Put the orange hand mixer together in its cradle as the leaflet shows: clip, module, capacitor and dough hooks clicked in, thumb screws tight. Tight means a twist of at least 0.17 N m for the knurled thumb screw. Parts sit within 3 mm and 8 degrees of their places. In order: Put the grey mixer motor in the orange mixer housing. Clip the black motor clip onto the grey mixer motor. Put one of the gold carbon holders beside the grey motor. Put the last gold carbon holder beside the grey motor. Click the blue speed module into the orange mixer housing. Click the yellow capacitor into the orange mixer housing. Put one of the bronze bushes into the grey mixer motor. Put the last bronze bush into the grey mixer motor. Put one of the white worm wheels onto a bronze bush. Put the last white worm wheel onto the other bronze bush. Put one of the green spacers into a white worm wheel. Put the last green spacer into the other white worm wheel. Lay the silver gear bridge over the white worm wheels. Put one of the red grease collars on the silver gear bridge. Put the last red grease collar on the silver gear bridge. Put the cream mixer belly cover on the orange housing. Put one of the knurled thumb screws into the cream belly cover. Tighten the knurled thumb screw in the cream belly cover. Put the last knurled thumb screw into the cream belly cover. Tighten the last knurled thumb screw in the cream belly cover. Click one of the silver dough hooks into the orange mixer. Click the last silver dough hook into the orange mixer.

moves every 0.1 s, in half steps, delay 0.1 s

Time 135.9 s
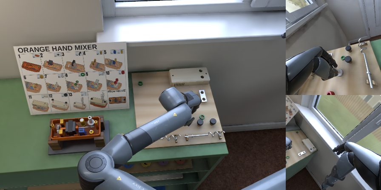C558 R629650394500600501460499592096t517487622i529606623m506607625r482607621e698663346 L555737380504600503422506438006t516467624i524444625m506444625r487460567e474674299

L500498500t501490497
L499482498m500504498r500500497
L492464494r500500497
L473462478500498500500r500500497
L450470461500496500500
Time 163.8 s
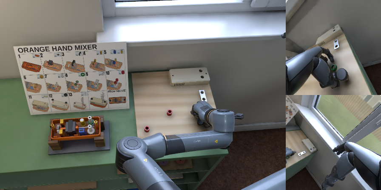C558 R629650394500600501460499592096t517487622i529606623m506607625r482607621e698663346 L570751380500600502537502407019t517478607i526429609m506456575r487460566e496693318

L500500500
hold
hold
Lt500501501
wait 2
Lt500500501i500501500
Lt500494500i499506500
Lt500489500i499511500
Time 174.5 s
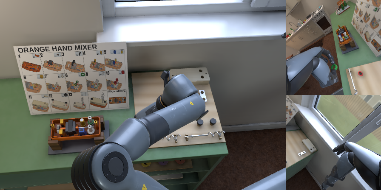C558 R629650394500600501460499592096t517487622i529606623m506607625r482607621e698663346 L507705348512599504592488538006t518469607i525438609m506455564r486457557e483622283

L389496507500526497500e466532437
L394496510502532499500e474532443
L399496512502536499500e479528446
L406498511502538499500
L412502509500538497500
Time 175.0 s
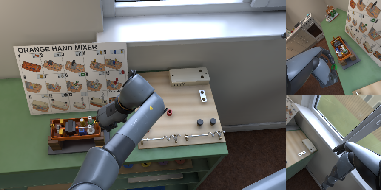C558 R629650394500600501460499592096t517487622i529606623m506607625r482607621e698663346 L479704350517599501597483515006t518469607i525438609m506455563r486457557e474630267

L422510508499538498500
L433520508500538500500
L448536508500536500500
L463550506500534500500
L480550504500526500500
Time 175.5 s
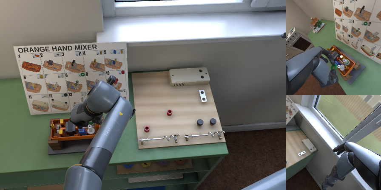C558 R629650394500600501460499592096t517487622i529606623m506607625r482607621e698663346 L459708352519598494596481482006t518469608i525438609m506455563r486457556e471636260

L491542502500516500500
L498524501
Lt501497499i500503499
L501500502m500500502r500500501
Lm500501503r500501502
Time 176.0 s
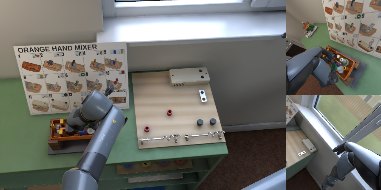C558 R629650394500600501460499592096t517487622i529606623m506607625r482607621e698663346 L457717352518598491593480470006t518469608i525438609m506455563r486457556e470638260

Lr500501503
Lm500500502
hold
hold
hold
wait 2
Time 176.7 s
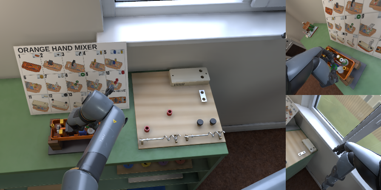C558 R629650394500600501460499592096t517487622i529606623m506607625r482607621e698663346 L457717352518598491593480470006t518469608i525438609m506455567r487458560e470638260

L500500500500500503500
L501500502500500506500
L504502502498500507500
L501504502
L500504500
L499504498
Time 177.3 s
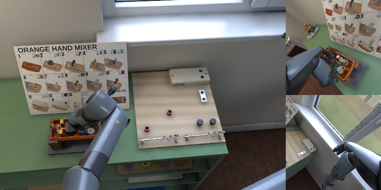C558 R629650394500600501460499592096t517487622i529606623m506607625r482607621e698663346 L457717353514599490594484470006t518469608i525438609m506455567r487458560e470638261

hold
L502500499
L504500499
L504500499
L504500499501500502500
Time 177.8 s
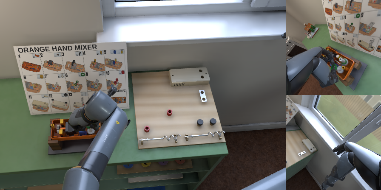C558 R629650394500600501460499592096t517487622i529606623m506607625r482607621e698663346 L457718352514599490594484470006t518469608i525438609m506455567r487458560e470638261

hold
L502502499502500506500
L502502499505500512500
L502502499508502515500
L503502497509502516500
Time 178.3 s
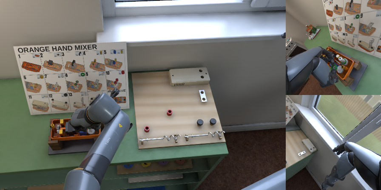C558 R629650394500600501460499592096t517487622i529606623m506607625r482607621e698663346 L458718352509599493595489469006t518469608i525438609m506455567r487458560e470639260

L503502497509500519500
L502502499509500519500e495516494
L500506500506500513500
L500510500
L500510500
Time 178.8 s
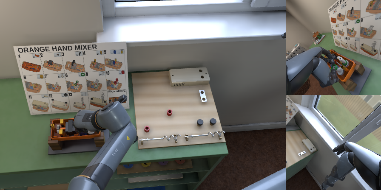C558 R629650394500600501460499592096t517487622i529606623m506607625r482607621e698663346 L458719352494600500595505469006t518469608i525438609m506455567r487458560e469642258

L500512500
L500512500
L500510500
L500510500
L500510500
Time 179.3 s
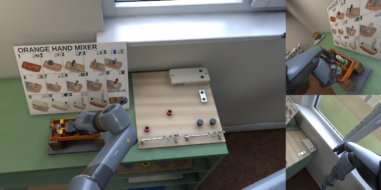C558 R629650394500600501460499592096t517487622i529606623m506607625r482607621e698663346 L458722352494600500595506469006t518469608i525438609m506455567r487458560e469642259

L500510500
L500512500t500497499i500504498
L500512500t500498499i500503498
L500510500
L500510500
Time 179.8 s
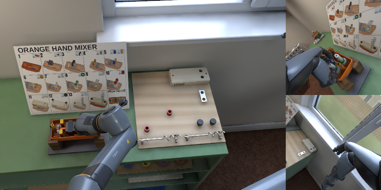C558 R629650394500600501460499592096t517487622i529606623m506607625r482607621e698663346 L458725352494600500595506469006t518469608i525438609m506455567r487458560e469643260

L500510500
L499508498
hold
hold
L500500500
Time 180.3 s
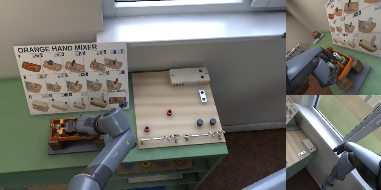C558 R629650394500600501460499592096t517487622i529606623m506607625r482607621e698663346 L457727352494600500595506468006t518470607i525438608m506455567r487458560e468644261

hold
hold
Lt500499500i500502500
Lt501500500i500501500
Lt500501500i500499500
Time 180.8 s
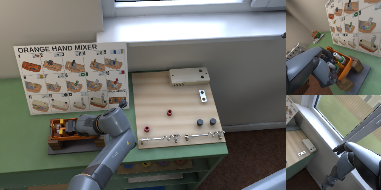C558 R629650394500600501460499592096t517487622i529606623m506607625r482607621e698663346 L457727352494600500595506468006t518470608i525438609m506455567r487458560e468644261

Lt500502500i500498500
Lt499503500i500497500
Lt500505500i501495500m500500502r500500501
Lt500507500i501492500m500501504r500501504
Lt500506500m500500505r500501505
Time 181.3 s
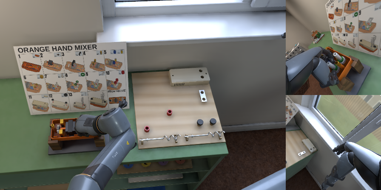C558 R629650394500600501460499592096t517487622i529606623m506607625r482607621e698663346 L457727352494600500595506468013t518474608i526434609m506456568r487459560e468644261

Lm500500505r500501505
hold
L500490500m500500502r500500502
L500474500m500500501
L508464503
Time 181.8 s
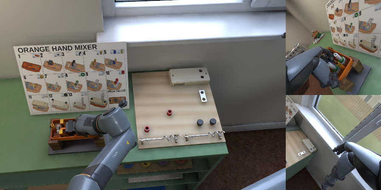C558 R629650394500600501460499592096t517487622i529606623m506607625r482607621e698663346 L457726352494600500595506469020t518479608i526429609m506456574r487460566e468644261

L521460508m500500501
L529468512
L532478515
L525490513
hold
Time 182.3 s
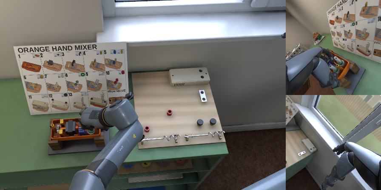C558 R629650394500600501460499592096t517487622i529606623m506607625r482607621e698663346 L463718355494600500595506468020t518479608i526429609m506456575r487460566e469641261

L503500500
hold
hold
Lt500501501i500499502
Lt499505508i500492510
Lt499517514i501480515
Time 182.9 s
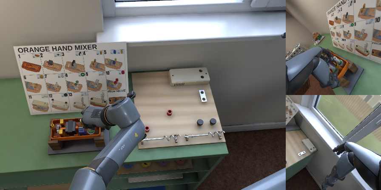C558 R629650394500600501460499592096t517487622i529606623m506607625r482607621e698663346 L464718355494600500595506469021t517479608i526428611m506456575r487460566e469641263

Lt499528513i502473512
Lt501526506i502478505
Li501487499
Lt501507499i501495499
Lt500504499
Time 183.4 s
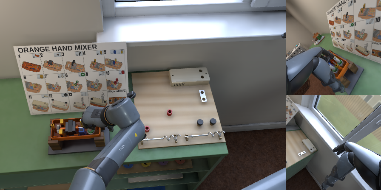C558 R629650394500600501460499592096t517487622i529606623m506607625r482607621e698663346 L464718355494600500595506469067t517510622i529398625m506456575r487460566e469641263

hold
hold
hold
hold
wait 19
L500480500501496502500t499489502i499507501
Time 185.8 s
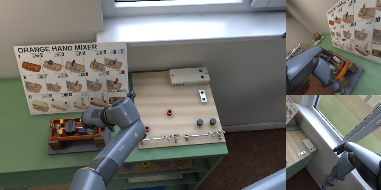C558 R629650394500600501460499592096t517487622i529606623m506607625r482607621e698663346 L464718355494600500595506469071t517513622i529395624m506456575r487460566e469641263

L503458500500494500500t500488502i499509501
L507442499500492500500i499508501
L513436499500490500500t500494500i499506500
L524438500500488500500t500498500i500502500
L537444502500488500500t500493501i500507501m500500498r500500499
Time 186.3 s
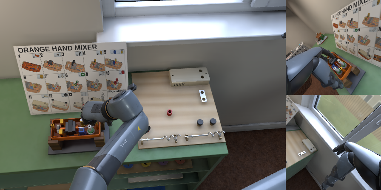C558 R629650394500600501460499592096t517487622i529606623m506607625r482607621e698663346 L466707355494600501596506474054t517501624i528405625m506456575r487460566e470639261

L551458503500490500500t500498500i500501500m500501500r500500501e511474522
L561474502499492498500t500501500i500501500e514472531
L576490502499490498500t500503500m500500501r500500501
L589506504499490498500t500502500
L597520505
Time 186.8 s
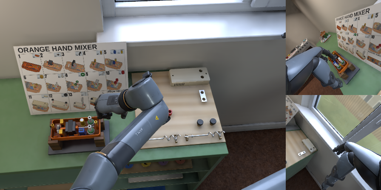C558 R629650394500600501460499592096t517487622i529606623m506607625r482607621e698663346 L480697356494600500599506484050t517499624i528409625m506457575r487460567e473633268

L604528507500498500500
L606532508e529482576
L604532509500504497500e535484576
L604532515500510497500e538490576
L601534521499516498500e542498578
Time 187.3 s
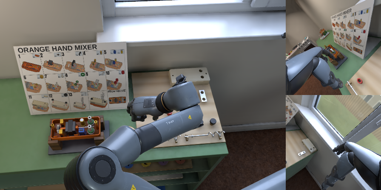C558 R629650394500600501460499592096t517487622i529606623m506607625r482607621e698663346 L508704358494600500599506486051t517499624i528409625m506456575r487460567e480628287

L597534529499520498500e545504578
L597534537500526497500e548510575
L592534544502530499500e551514570
L588534548502534499500e549520561
L579532553500538497500e542522551
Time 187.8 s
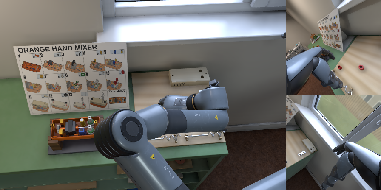C558 R629650394500600501460499592096t517487622i529606623m506607625r482607621e698663346 L534714366495600501594505466051t517499624i528409625m506456575r487460567e493630308

L569530557500540497500
L559528558502538499500
L553526557502538499500
L549524558502540499500
L543522558502540499500e520518520
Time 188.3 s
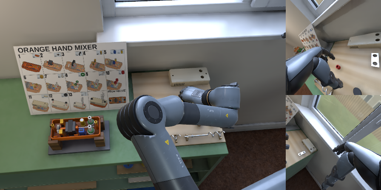C558 R629650394500600501460499592096t517487622i529606623m506607625r482607621e698663346 L553722381496600502577504436051t517499624i528409625m506456575r487460567e503636320

L539522556502540499500e519516518
L539520553502540499500
L539522553502540499500
L538522552502540499500
L535522552500538500500
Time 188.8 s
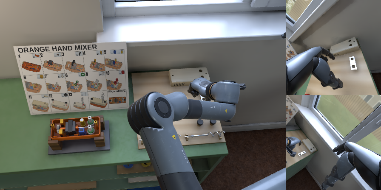C558 R629650394500600501460499592096t517487622i529606623m506607625r482607621e698663346 L566728395498600502549503413051t517499624i528409625m506456575r487460567e509642326

L531524547500536500500e516520512
L525526537502528499500
L514524525502516499500
L505514514
hold
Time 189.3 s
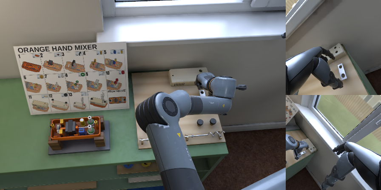C558 R629650394500600501460499592096t517487622i529606623m506607625r482607621e698663346 L574735406499600502523502403051t517499624i528409625m506456575r487460567e513649330

L497500500
hold
hold
hold
hold
L499516498500502500500
